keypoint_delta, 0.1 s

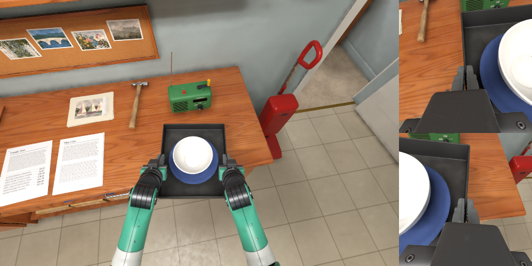R 105 705 252, 0 71 71, 100 0 0, 4. L -151 704 252, 0 71 71, 100 0 0, 4. Base. Head 0 63. Camera 1724, 0 89 45, 100 0 0

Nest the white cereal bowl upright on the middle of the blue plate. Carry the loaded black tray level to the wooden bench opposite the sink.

R499499500507500501498500500 L501499500495500500504500500 B547507500 E501500
